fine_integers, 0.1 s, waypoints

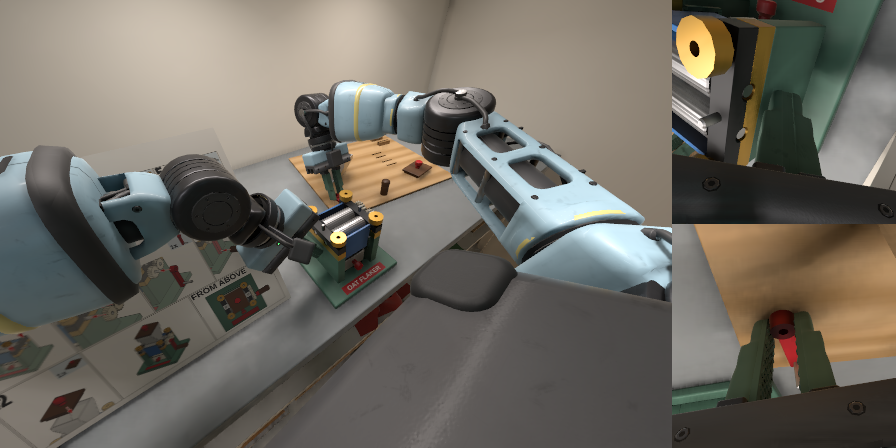R 558 -384 24, -40 3 -91, -6 -100 -1, 17. L 407 -196 76, -5 -57 -82, 6 82 -57, 0. Base. Head -42 44. Camera 191 -54 386, 54 -48 -69, -67 -75 0
55827,-38404,2415,-30550,847,6474,1678,40724,-19596,7604,-1166,-29694,9285,0,0,0,0,-7297,7671

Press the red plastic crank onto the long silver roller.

54963,-38348,4117,-30580,867,6557,0,40772,-19736,7641,-1249,-29547,9330,21,8,32,10,-7373,7666
